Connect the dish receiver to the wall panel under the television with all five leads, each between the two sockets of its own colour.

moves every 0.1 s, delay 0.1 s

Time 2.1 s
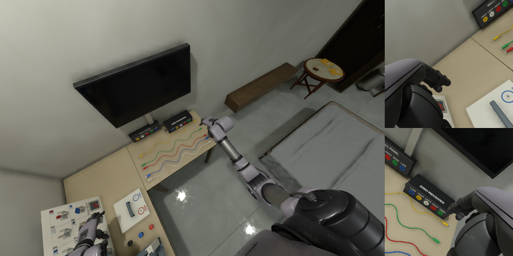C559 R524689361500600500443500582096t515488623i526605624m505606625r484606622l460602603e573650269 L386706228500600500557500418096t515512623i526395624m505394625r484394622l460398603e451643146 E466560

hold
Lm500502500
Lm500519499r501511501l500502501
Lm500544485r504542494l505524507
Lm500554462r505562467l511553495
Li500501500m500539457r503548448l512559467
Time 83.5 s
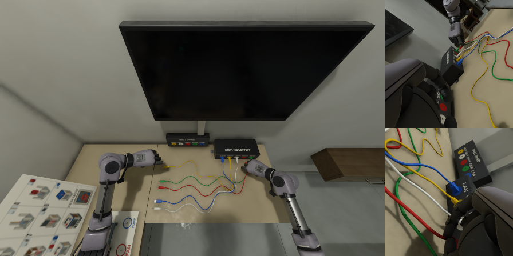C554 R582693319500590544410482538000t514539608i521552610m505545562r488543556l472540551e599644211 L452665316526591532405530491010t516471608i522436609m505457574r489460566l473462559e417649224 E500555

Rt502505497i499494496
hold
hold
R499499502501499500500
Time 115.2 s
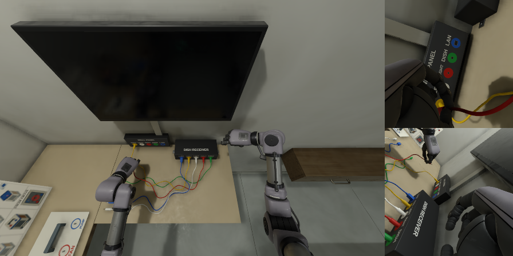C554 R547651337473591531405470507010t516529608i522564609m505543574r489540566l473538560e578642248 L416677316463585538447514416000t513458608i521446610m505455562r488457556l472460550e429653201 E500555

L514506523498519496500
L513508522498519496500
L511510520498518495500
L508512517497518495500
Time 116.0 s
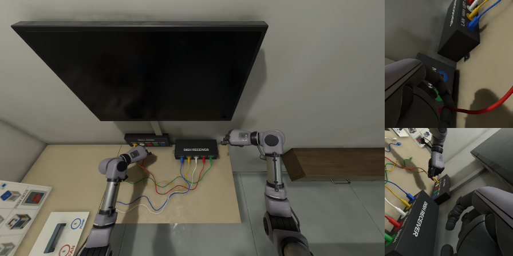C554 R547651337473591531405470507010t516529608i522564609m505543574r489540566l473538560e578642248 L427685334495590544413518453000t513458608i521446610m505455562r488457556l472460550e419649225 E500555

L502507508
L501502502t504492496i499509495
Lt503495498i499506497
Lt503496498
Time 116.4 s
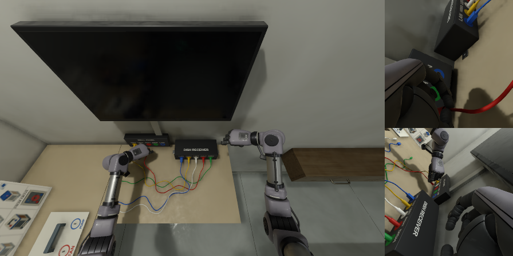C554 R547651337473591531405470507010t516529608i522564609m505543574r489540566l473538560e578642248 L428689339497590543413519455000t513458608i521446610m505455562r488457556l472460550e421648230 E500555

L500500501500499500500t503495498
L499500503498497500500
L499499506497495500500
L500499507497495500500
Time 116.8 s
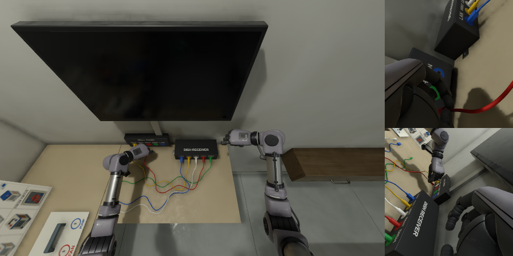C554 R547651337473591531405469507010t516529608i522564609m505543574r489540566l473538560e578642248 L428689339496591542413518453000t513459608i521446610m505455562r488457556l472460550e421648231 E500555

L500499506497496500500t503496498i500505497m500500501
L499500505m500500502r500500501l500501501
L499500505
L500499505
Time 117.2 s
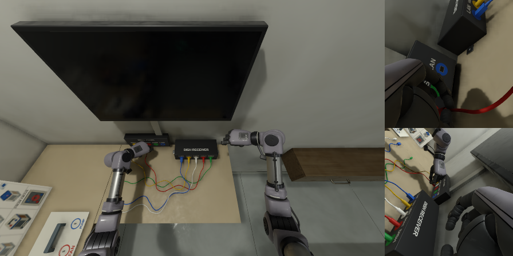C554 R547651337473591531405470507010t516529608i522564609m505543574r489540566l473538560e578642248 L428689342494592538416516448000t513459608i521446610m505455563r488457556l472460551e423648234 E500555

L501499505t503495498r500501501l500500501
Lt503494497i500506496
Lt503493497i500507496
L499498504
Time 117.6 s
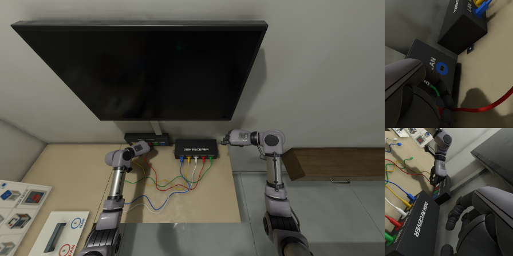C554 R547652337473591530405470507010t516529608i522564609m505543574r489540566l473538560e578642249 L428689343494592538416516448000t514460608i521446610m505455564r488458557l472460552e424647235 E500555

Lt502492496i499508495
L499498503t503491496
L499498501i499509494
L499498498t503490495
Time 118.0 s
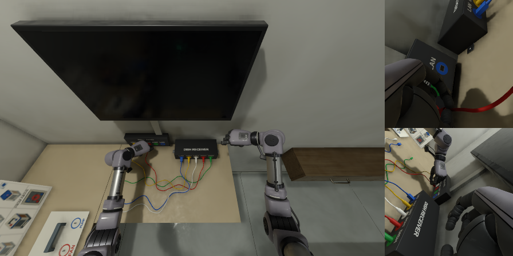C554 R547652337473591530405470507010t516529608i522564609m505543574r489540566l473538560e578642249 L428689342494592538416516448000t514460608i521447610m505455564r488458558l472460552e424647235 E500555

L500499496t503489495i499510493
L500500495t503490495i499509494m500500499r500499499l500500499
Lt503494497i500506496l500499499
L500500499t503495498i500505497r500499499
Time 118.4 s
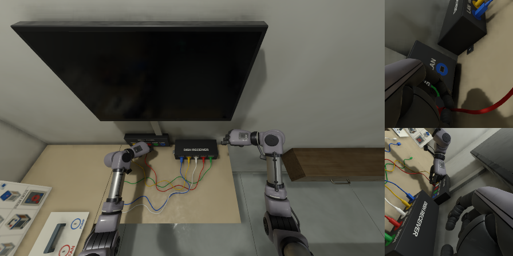C554 R547651337473591531405469507010t516529608i522564609m505543574r489540566l473538560e578642248 L428688341494592539416516448000t513459608i521447610m505455564r488458557l472460552e423648233 E500555

Lr500500499
Lm500500499
hold
L500500501498503500500
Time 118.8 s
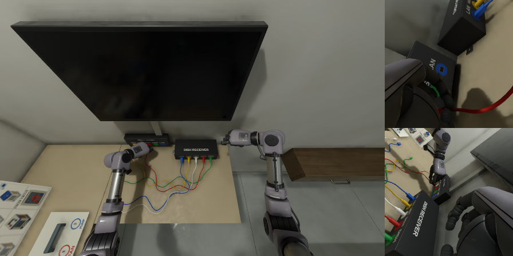C554 R547651337473591531405469507010t516529608i522564609m505543574r489540566l473538560e578642248 L428688341494592539416516448000t513459608i521446610m505455563r488457556l472460551e423648233 E500555

L500500502497506500500
L499499505498504500500
L499500505
L500500505
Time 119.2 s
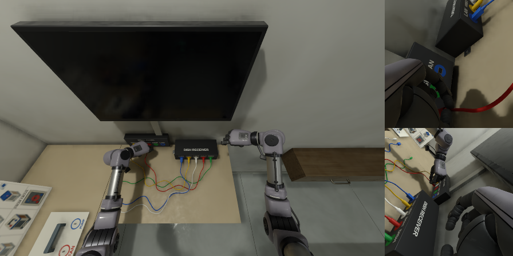C554 R547651337473591531405469507010t516529608i522564609m505543574r489540566l473538560e578642248 L428688342496593536414515452000t513459608i521446610m505455563r488457556l472460551e423647236 E500555

L501500504
L500499503
Lm500500501r500500501
Li500506496
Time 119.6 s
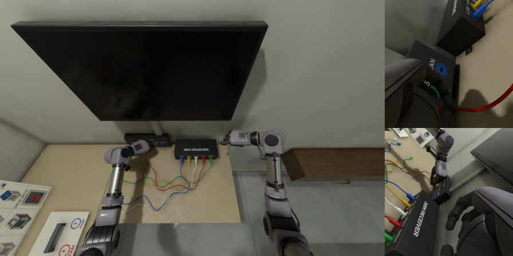C554 R547651337473591531405470507010t516529608i522564609m505543574r489540566l473538560e578642248 L428688343496593536414515452000t513459608i521446610m505455563r488457556l472460551e423646238 E500555

Lt503494497l500501501
Lt503493497i499507496m500500501
L500499503502500500500i499508495
L500499505505500500500t503492496m500500501r500501501
L500498506506500500500t503491495i499509494
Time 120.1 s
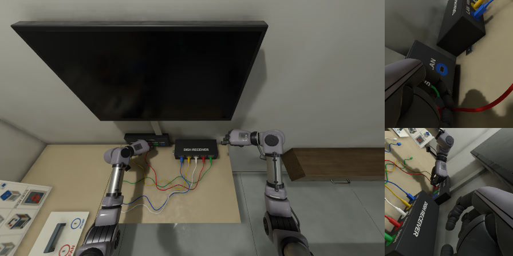C554 R547651337473591531405469507010t516529608i522564609m505543574r489540566l473538560e578642249 L428688343496593537414515452000t513459608i521446610m505455564r488457557l472460552e423646238 E500555

L500498506505500500500
L500498507505500500500t503490495i499510494
L500497508506500500500
L500497509506500500500t504488494i499511493m500500499r500499499l500500499
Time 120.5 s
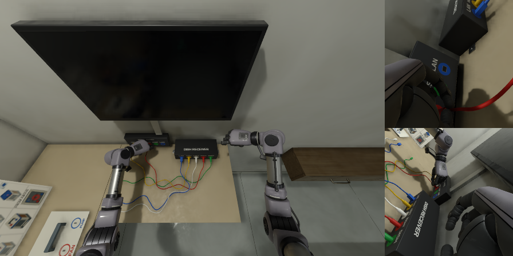C554 R547652337473591530405469507010t516529608i522564609m505543574r489540566l473538560e578642249 L428688345496590543413518453000t513459608i521447610m505455565r488458558l472460552e423646237 E500555

L500496510506500500500
L500496510506500500500
L500495510506500500500
hold
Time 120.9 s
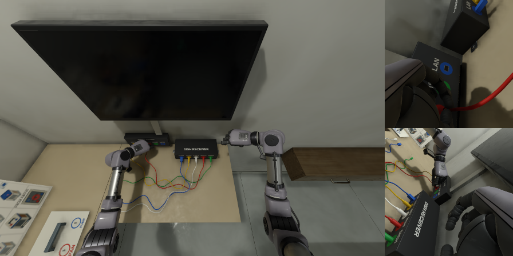C554 R547652336473591530405470507010t516529608i522564609m505543574r489540566l473538560e578642249 L428688346496587550413522455000t513460608i521447610m505455564r488457557l472460551e422647235 E500555

hold
L499494512
L499493514t503489495i499509494m500500499r500500499l500499500
Lt503490496i499508495
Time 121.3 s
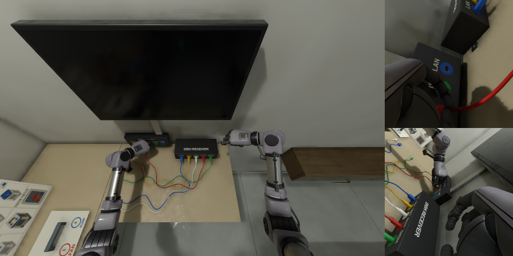C554 R547652336473591530405470507010t516529608i522564609m505543574r489540566l473538560e578641249 L428688347496586552413523456000t514460607i521447610m505455564r488457557l472460551e422647235 E500555

Lt503491497i500507496
L499494510t503492497i500506496
L499496505t503492498
L499498500i500505496
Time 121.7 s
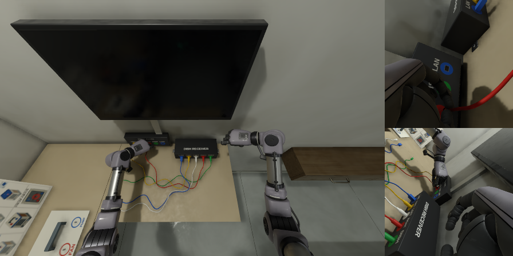C554 R547652336473591530405470507010t516529608i522564609m505543574r489540566l473538560e578641249 L428688347496585552413523456000t514460607i521447610m505455563r488457556l472460551e422647235 E500555

L500499497t503493498
L500499497i500506496
L500500498t503494498
hold
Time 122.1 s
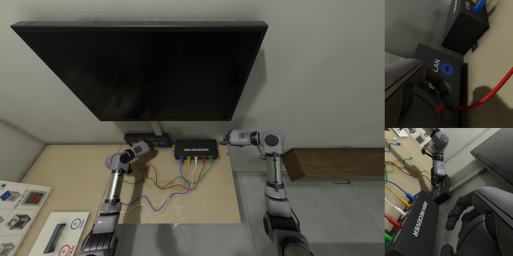C554 R547651337473591531405469507010t516529608i522564609m505543574r489540566l473538560e578642248 L428688345496585553413523456000t514459608i521446611m505455563r488457556l472460551e422648232 E500555

hold
L500500497t503496498i500505497m500500501r500500501
L500500496t502503499i500499498m500501505r500501504l500502503
L500500495t502510501i501493499m500500506r500502508l501502506
L500499494t502512502i501491499m500501508r500500507l500500506
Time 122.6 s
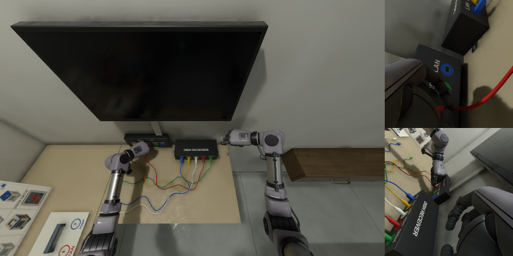C554 R547651337473591531405469507010t516529608i522564609m505543574r489540566l473538560e578642248 L428688345496585553413523456000t514460608i522445611m505456565r488458557l472460552e422648232 E500555

L500494495t501509500m500500507r500501505l500501505
L500488494r500501503
L500480490t500501499
L500475485500499500500
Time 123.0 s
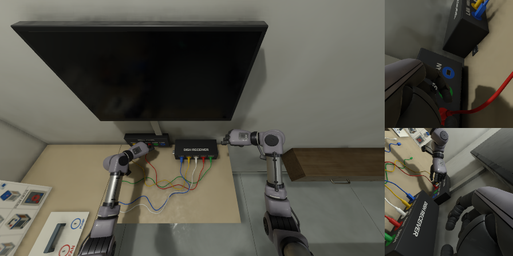C554 R547651337473591531405469507010t516529608i522564609m505543574r489540566l473538560e578642248 L428685342496585553413523456010t516471608i522436610m505456574r489459565l473462559e420648229 E500555

L499477485500493501500
L498484488500487502500
L497488487501483502500
L494490484501482503500
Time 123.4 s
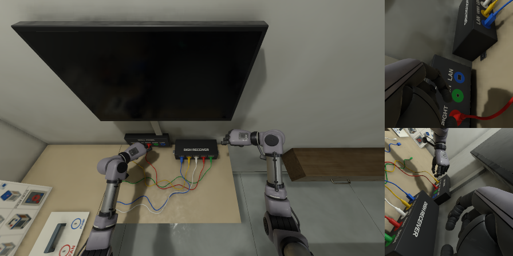C554 R547651337473591530405469507010t516529608i522564609m505543574r489540566l473538560e578642248 L427676336489585552418522447010t516471608i522436610m505456574r489460566l473462559e421650221 E500555

L491492481501481503500
L489494481501481503500
L487496480501482503500
L484498479501482503500
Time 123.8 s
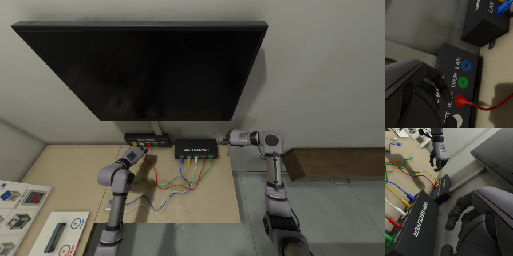C554 R547651337473591530405469507010t516529608i522564609m505543574r489540566l473538560e578642249 L423672329472583548435520427010t516471608i522436610m505456574r489460566l473462559e429653212 E500555

L483501479501481504500
L482503478500481504500
L482504478500481503500
L481506479500482503500
